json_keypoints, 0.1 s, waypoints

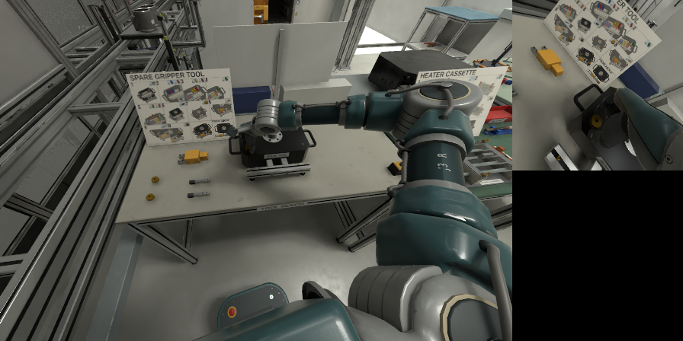R 589 -133 956, 0 2 -100, 98 19 1, 17, tips 13 24 125, 17 68 126, 7 45 70, -10 42 62, -22 41 56. Base. Head -17 52. Camera 126 -26 1421, 59 -18 -79, -29 -96 0
{"arm": {"points": [588.2, -135.5, 1075.8, 570.6, -136.9, 955.7, 606.7, -130.0, 955.9], "thumb": [12.7, 24.5, 124.6], "index": [17.1, 68.1, 126.0], "middle": [6.8, 44.5, 69.7], "ring": [-10.1, 42.1, 62.5], "little": [-21.8, 40.9, 56.3]}, "base": [0.0, 0.0, 0.000], "head": [-0.295, 0.908]}

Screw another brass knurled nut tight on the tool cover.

{"arm": {"points": [589.4, -135.0, 1076.3, 575.2, -136.3, 956.3, 604.6, -130.8, 956.4], "thumb": [-2.3, 30.5, 124.6], "index": [30.1, 62.2, 126.0], "middle": [6.8, 44.4, 68.9], "ring": [-10.2, 42.1, 62.6], "little": [-21.2, 41.0, 55.4]}, "base": [0.9, -0.4, 0.000]}
